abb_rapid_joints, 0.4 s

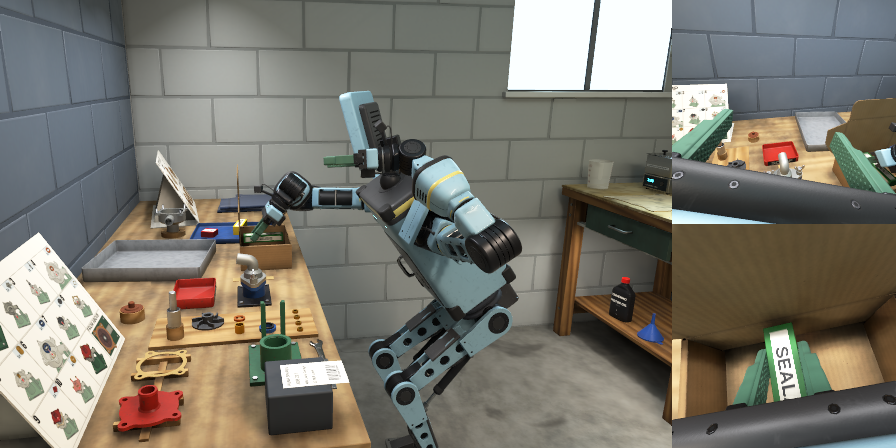R joints 121 24 -69 108 -127 101 73, 596 -77 81, 63 0 -78, 0 -100 0, 31. L joints 58 98 38 138 -99 60 41, 409 307 378, 97 -23 -7, -24 -95 -20, 110. Torso joints 267. Base. Camera 645 1644 578, -18 -95 -26, -98 18 1
T_ROB_R: MoveAbsJ [121.4,23.7,-69.2,107.6,-127.4,101.3,72.8], vmax, fine, tool0;
T_ROB_R: g_MoveTo 31.2;
T_ROB_L: MoveAbsJ [58.5,97.9,37.8,137.9,-98.8,59.7,41.1], vmax, fine, tool0;
T_ROB_L: g_MoveTo 110.0;
Set_torso [267.1];
Set_base [0.0,0.0,0.0];

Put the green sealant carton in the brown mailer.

T_ROB_R: MoveAbsJ [115.9,24.6,-72.9,108.7,-133.2,97.4,74.8], vmax, fine, tool0;
T_ROB_R: g_MoveTo 44.2;
T_ROB_L: MoveAbsJ [58.5,97.8,37.8,137.9,-98.8,59.7,41.0], vmax, fine, tool0;
Set_base [0.0,0.1,0.0];
